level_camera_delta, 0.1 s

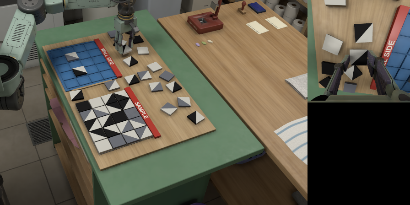R -49 1027 1372, 0 100 0, -80 0 -60, 47. Base. Camera 1081, 5 70 71, 100 -8 0

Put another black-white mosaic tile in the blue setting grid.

R468487497500505500495 B500500500
